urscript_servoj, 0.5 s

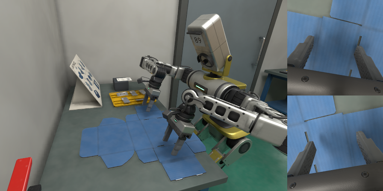R joints 105 34 -89 123 -93 91 -90, 390 -87 852, 32 -1 -95, -3 -100 0, 72. L joints 108 67 -94 127 87 -86 59, 402 246 849, 32 -1 -95, -3 -100 0, 72. Torso joints 219. Base. Camera 661 690 1269, -29 -87 -39, -95 30 3
servoj([1.8326, 0.5913, -1.5594, 2.1399, -1.6240, 1.5930, -1.5638]) # right
rq_move(88) # right
servoj([1.8795, 1.1685, -1.6350, 2.2225, 1.5213, -1.5036, 1.0311]) # left
rq_move(88) # left
set_torso([0.219])
set_base([0.000, 0.000, 0.0000])

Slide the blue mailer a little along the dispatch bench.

servoj([1.7579, 0.5783, -1.6303, 2.1921, -1.7654, 1.5413, -1.4914]) # right
rq_move(95) # right
servoj([1.7969, 1.2093, -1.6842, 2.2914, 1.3922, -1.4164, 1.0704]) # left
rq_move(95) # left
set_base([0.000, 0.000, 0.0003])
